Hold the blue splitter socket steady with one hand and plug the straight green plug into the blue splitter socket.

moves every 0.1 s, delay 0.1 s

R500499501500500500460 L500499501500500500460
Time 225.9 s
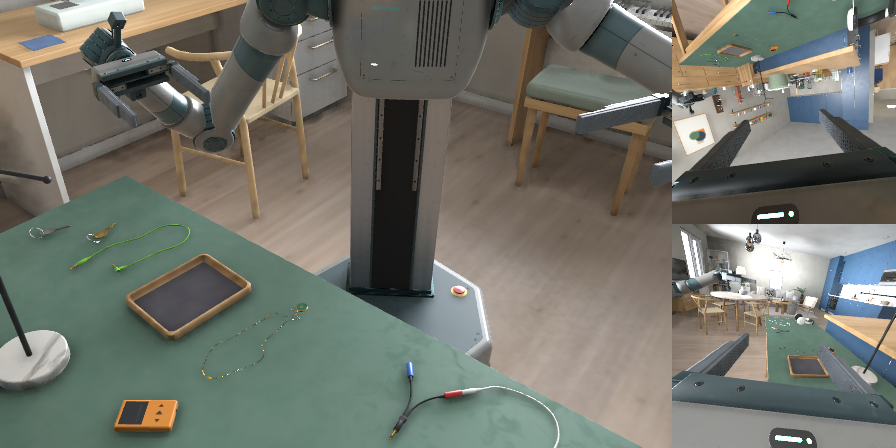C534 R429607494565513426425502434128e424660587 L584584414405507470530499405128e684614503

R499501499502501500460 L498501500498500498460
R497502497506501500460 L495504499495500494460
R494505493511503501460 L489508497491500488460
R491508489516504501468 L484512495487501483468
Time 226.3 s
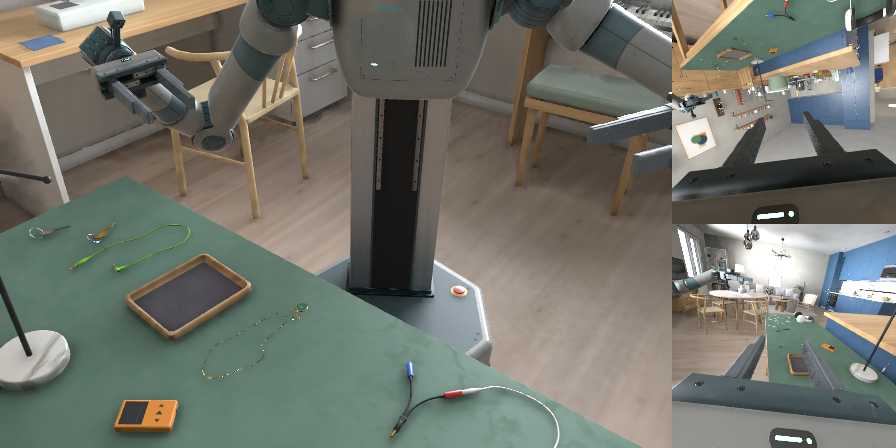C534 R429608493565516425424505435055e423660587 L583585414405510470530495405055e684614503

R487511485519506501500 L478517493483502479500
R484513481522508501500 L474521491481503476500
R483514479523510501500 L471523490480504474500
R482514478524511502500 L470523490480505473500
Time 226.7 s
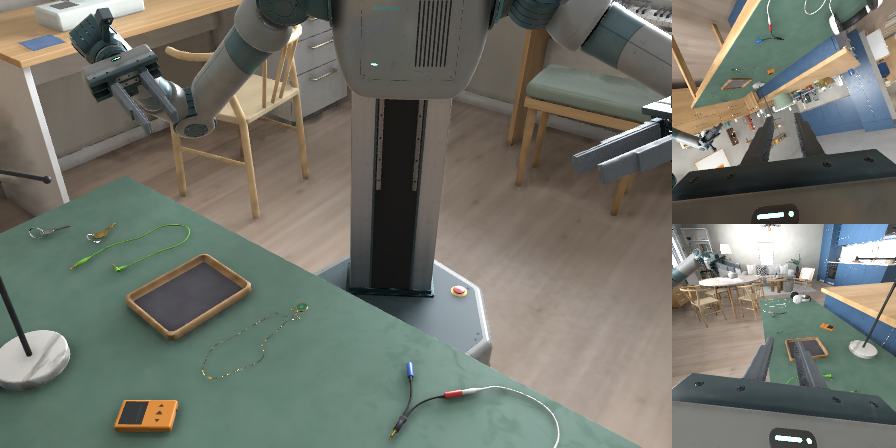C534 R424612487558536427419520445038e409649589 L574593411410529469521467408038e680610494

R482515478523512502500 L470523490480506472500
R481514478523513503500 L471523490480507472500
R481514479522515503500 L472524489481509472500
R481513479521516503500 L472523489482510472500
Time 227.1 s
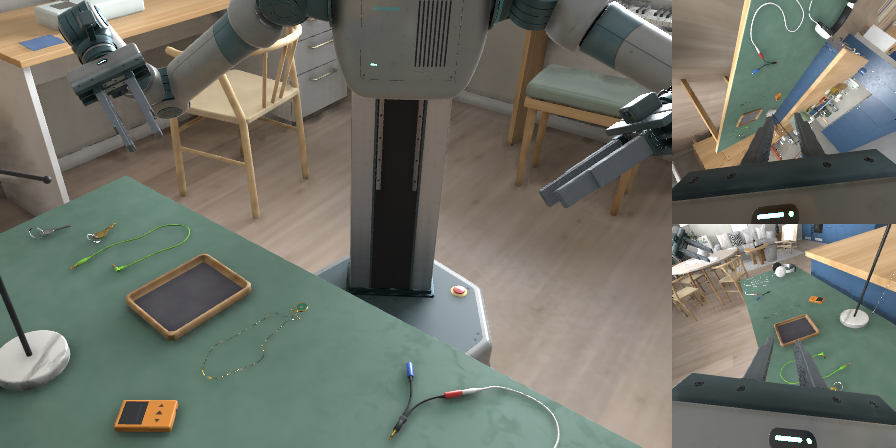C534 R419617480549554432413529461038e399639588 L565600407418547467503445416038e675607485

R481513479520517504500 L472523489483511472500
R481512479519517504500 L472523490484512472500
R481512480519518505500 L473523490485513472500
R481512480518518505500 L473522490486514472500
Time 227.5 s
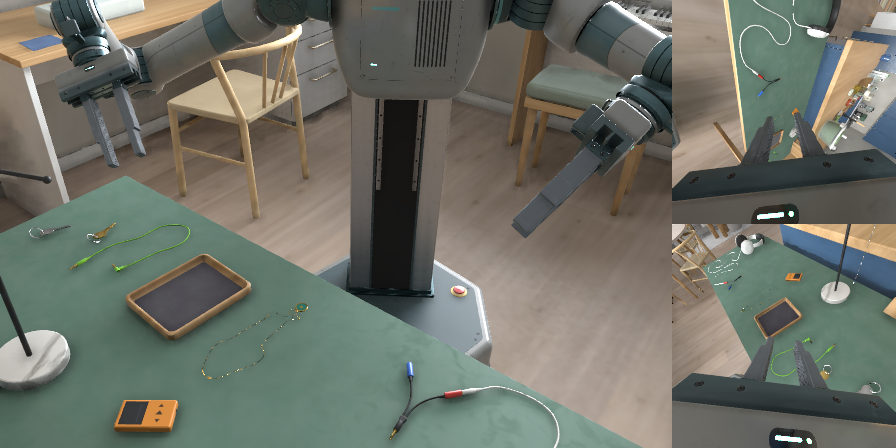C534 R412621472534572439406532486038e387625583 L556608403432565466472434430038e665604472

R480512480517519506500 L473522490486515472500
R480511480516520506500 L473522490487517472500
R480510480515521507500 L474521490489518472500
R481510480514521507500 L474521490490518472500
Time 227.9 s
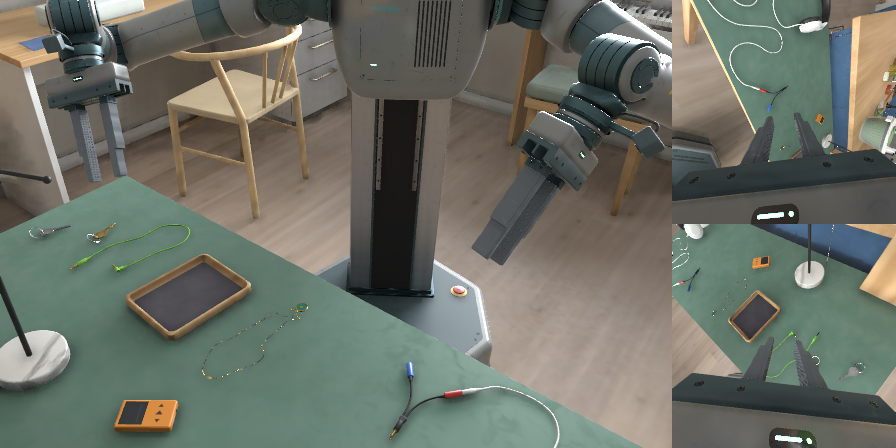C534 R405626465517585450404527513038e377608575 L546616400449579466440439449038e652598460

R480513480513521508500 L474521490491518472500
R480517481512522509500 L474521490492519472500
R481523482511521509500 L475523491494520472500
R483527484509520509500 L475528491495520472500
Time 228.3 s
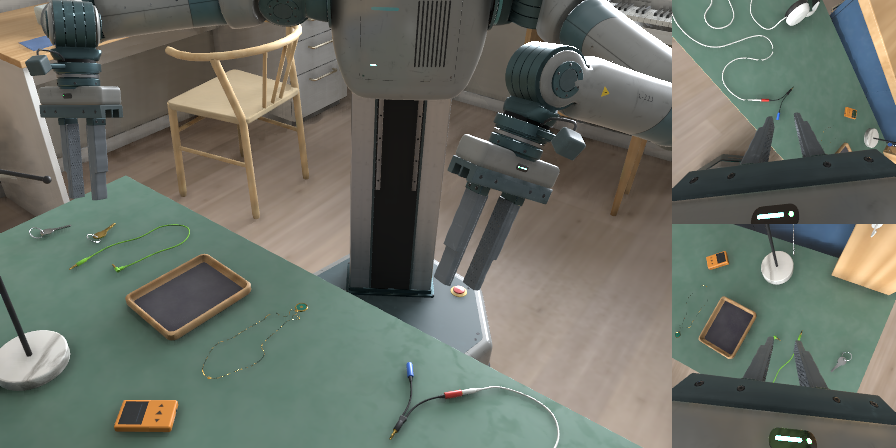C534 R398631458497592462409514540038e370588563 L537624396469589467414459470038e635592450

R486529487507517508500 L476533491496519473500e445486483
R490529491505514507500 L478537492497518475500
R494525495503509505500 L483536493498516479500
R498520499 L488534496499514483500
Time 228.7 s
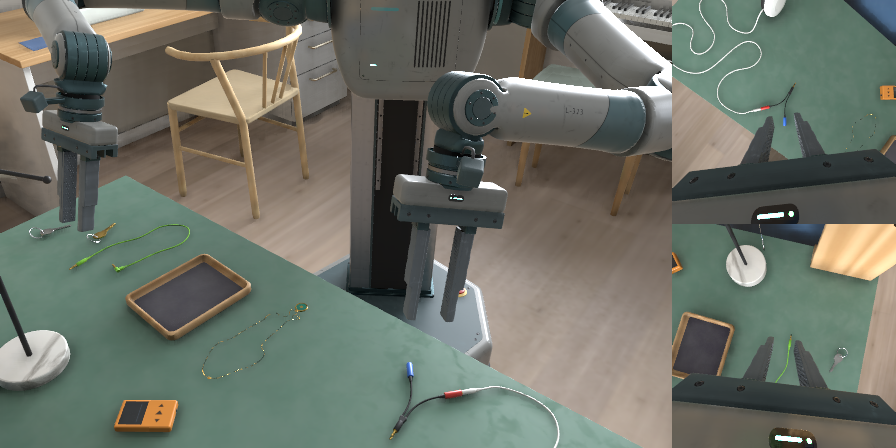C534 R393641453482594472418502558038e369566550 L529635392490594468401487493038e616587443

R500513501 L493528498500509489500
L497522500500505494500
L499514501
hold
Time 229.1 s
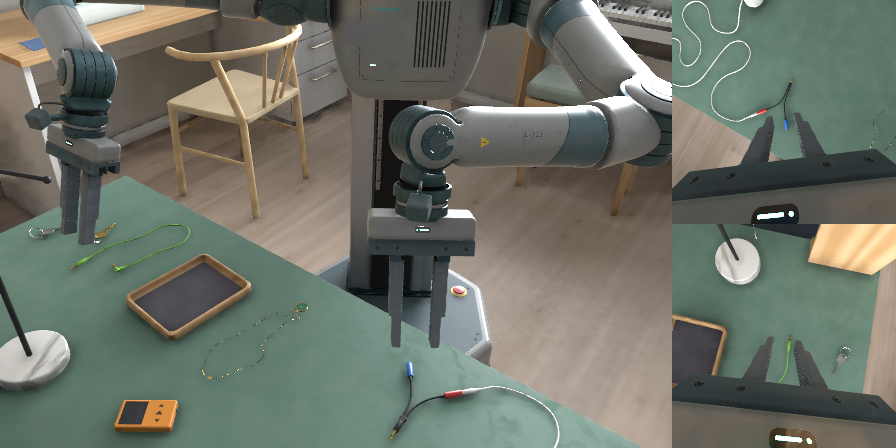C534 R393646453480594473420500559038e370562546 L526645391499595469400500503038e606589442

hold
hold
R501499501 L501499501
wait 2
L502498501
hold
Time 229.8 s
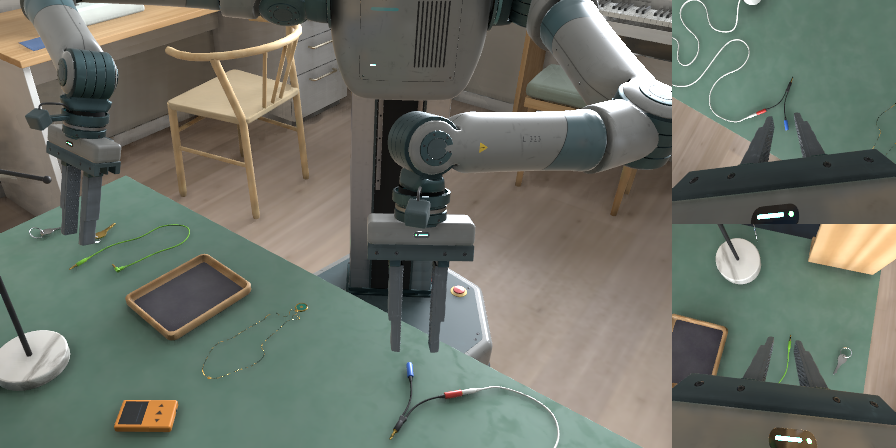C534 R393646453480594473420500559038e370562546 L526646391499595468400500503038e606589442

L502498502
hold
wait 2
R499502502500500500492 L501503501500500500486
R498506503 L501507501
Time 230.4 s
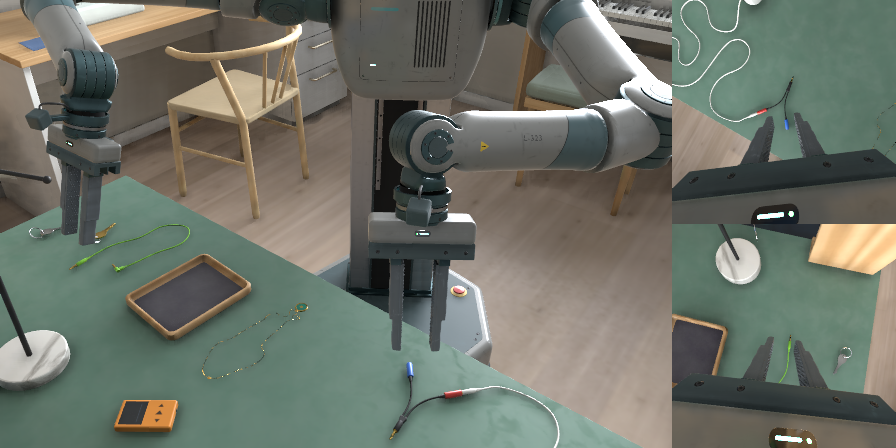C534 R393646453480594473420500559038e370562546 L526646392499595468400500503038e607589442

R495517505500499500500 L501514501
R493526507 L500520501
R493531507500498500500 L500526501
R495530506 L499528501e498514503
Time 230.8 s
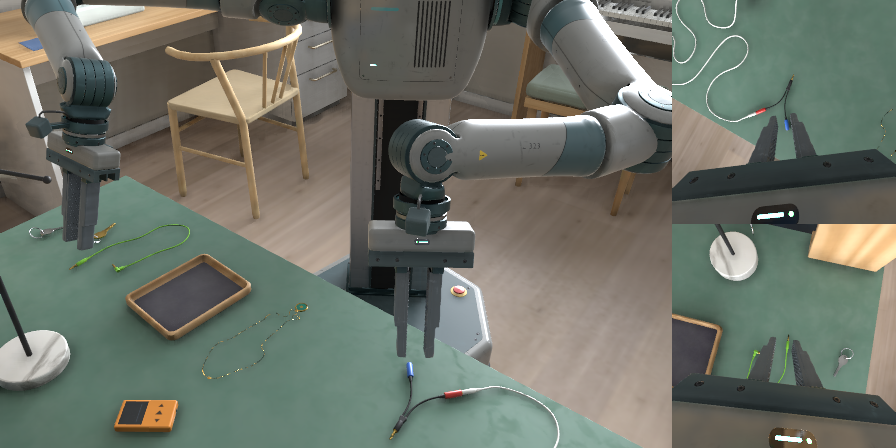C534 R392651454481594473419500559030e369564546 L526650392499595469400500503024e607592443

R498524504e500502494 L500527501
R500516502 L501522501
R501509501 L501515500
R500503501 L501509501
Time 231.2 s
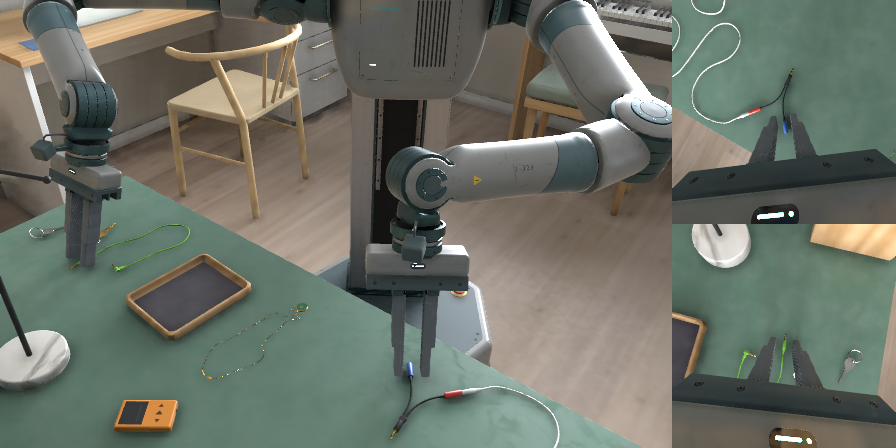C534 R390661455481594473418500558030e369566546 L526660392499595468400500503024e606597444

hold
hold
R500501501500500500470 L500502501500500500476
R500500501
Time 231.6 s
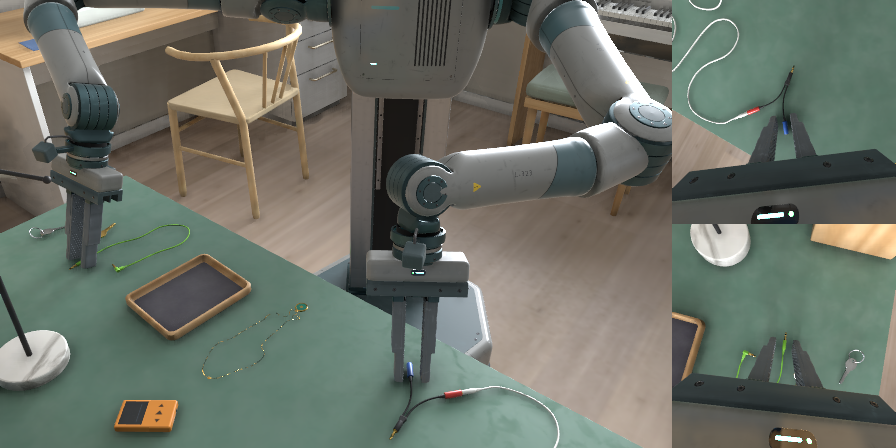C534 R390661455481594473418500558030e369565545 L526661392499595468400500503024e606597444

hold
hold
hold
hold
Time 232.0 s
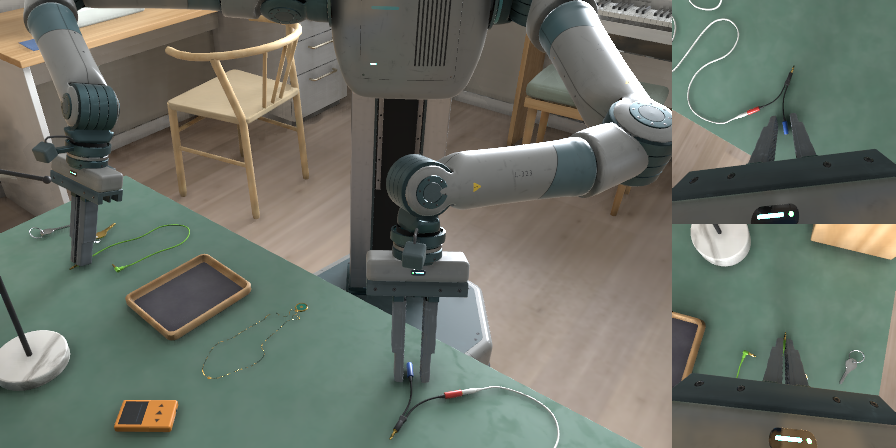C534 R390661455481594473418500558005e369566545 L526661392499595468400500503017e606597444

hold
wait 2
R502494502
R503486503
R505472505
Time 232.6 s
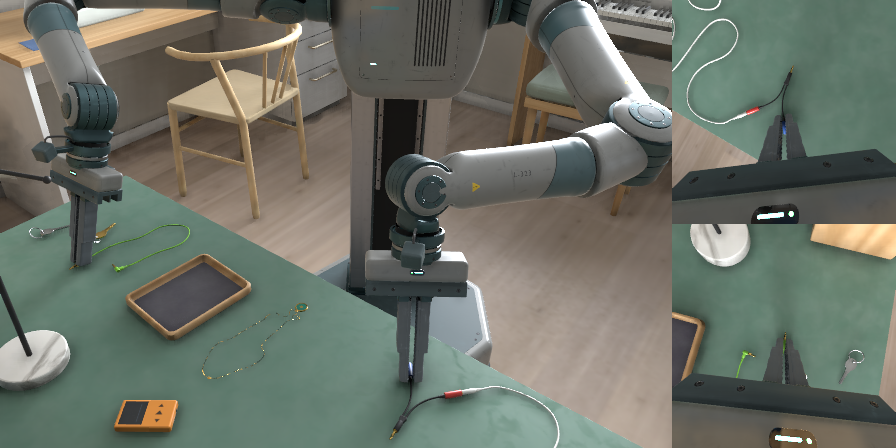C534 R390661456481594473418500558005e369566546 L526661392499595468400500503008e606597444

R506460507
R507451509
R508448509
R507454509
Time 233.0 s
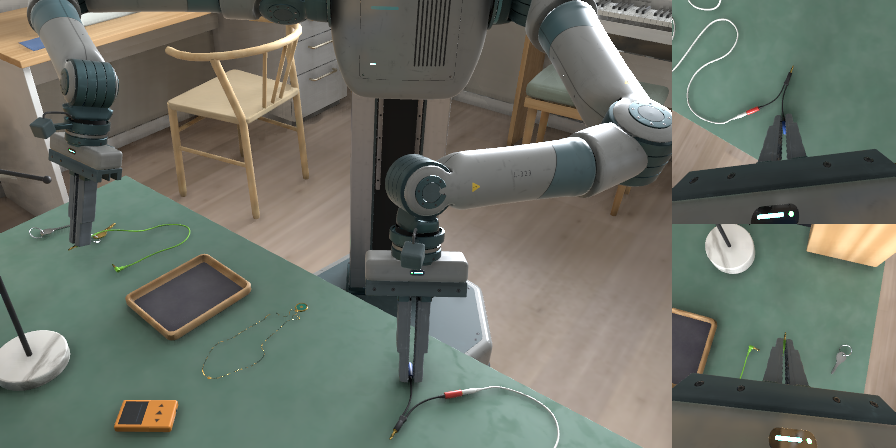C534 R391649457481594472418500558005e369570552 L526661392499595468400500503008e606597444

R506464507
R503478505
R502489503
hold
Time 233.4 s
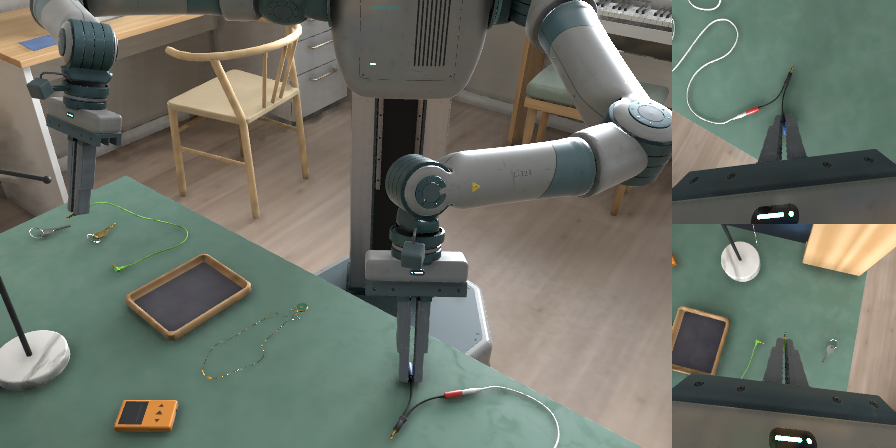C534 R393636460481594473418500558005e369572555 L526661392499595468400500503008e606597444

hold
hold
hold
hold
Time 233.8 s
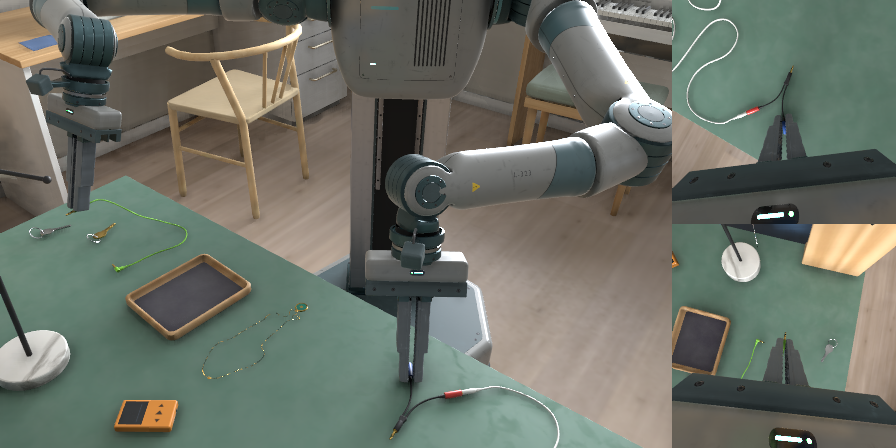C534 R393636460481594473418500558005e369572554 L526661392499595468400500503008e606597444

hold
R502498501
hold
hold
hold
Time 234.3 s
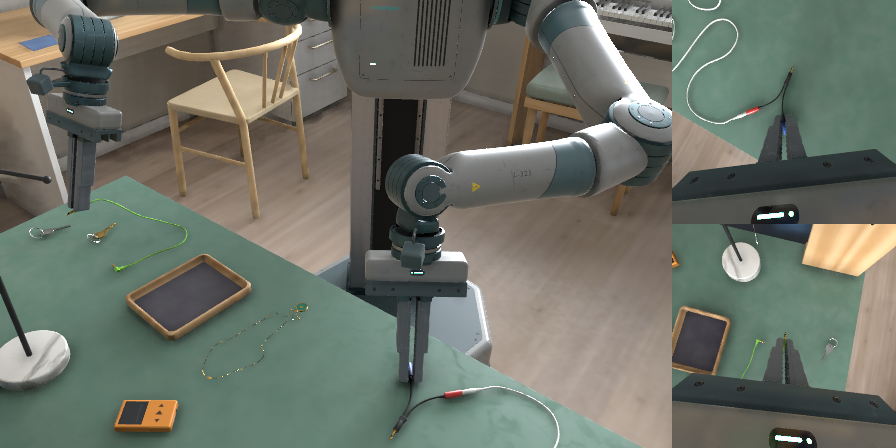C534 R394636460481594473418500558005e369572554 L526661392499595468400500503008e606597444

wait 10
Re500501500
hold
R501498500
R501498500
hold
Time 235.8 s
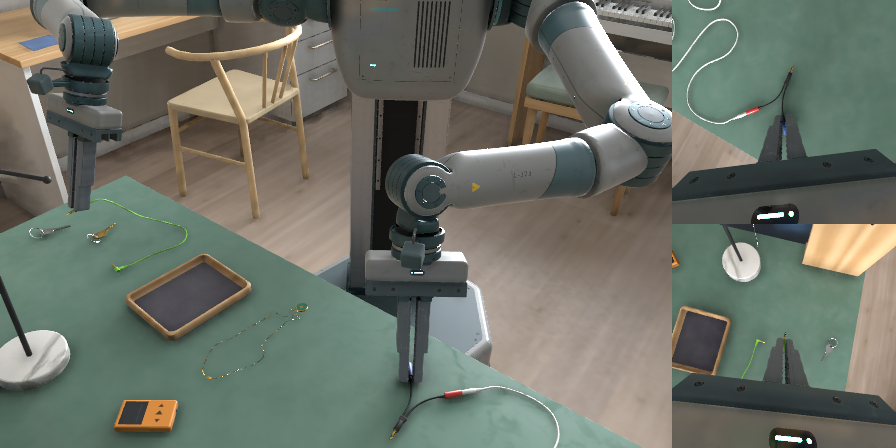C534 R394636460481594473418500558005e369573554 L526661392499595468400500503008e606597444

hold
hold
hold
hold
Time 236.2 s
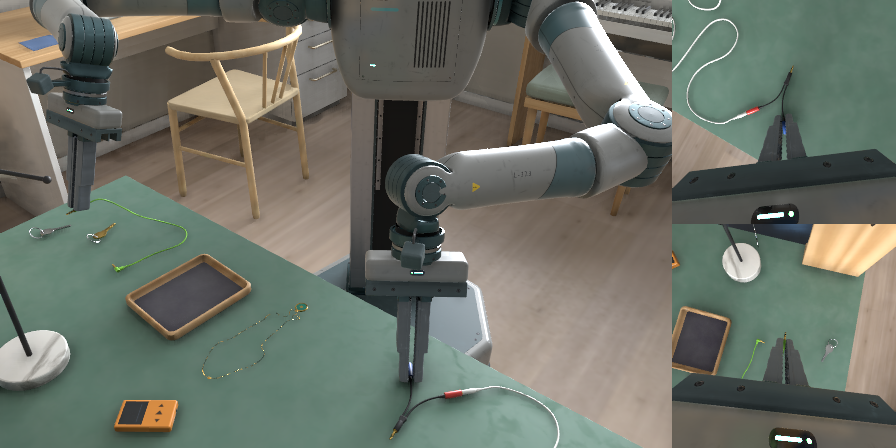C534 R394636460481594473418500558005e369573554 L526661392499595468400500503008e606597444

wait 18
R503495501 L502499501
R506489500 L502496501
R510481499499500499500 L501492500499497502500
R514473499499499499500 L500487500498494504500
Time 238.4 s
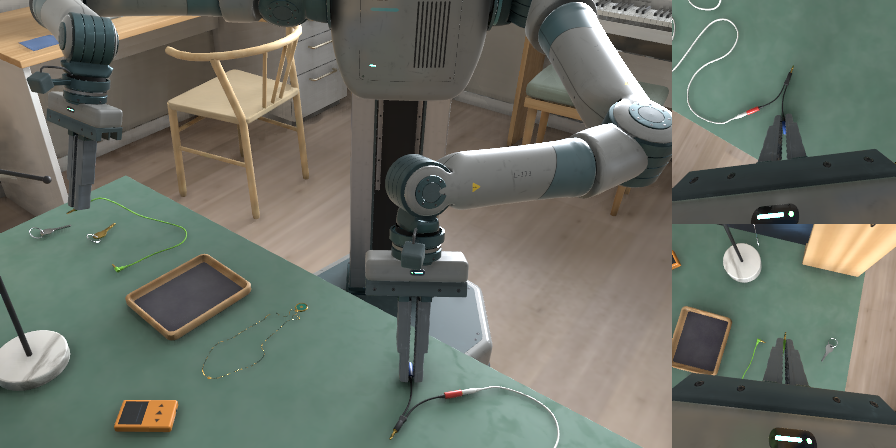C534 R395634460481594473418500558005e369571554 L526661392499595468400500503008e606597444

R519464498498498498500 L499486499496490506500
R524457497497496497500e500503488 L499487499495488508500e501501501
R531453494496494495500e501491488 L498491499495486509500e506505502
R539450492496491494500 L498493498495486510500
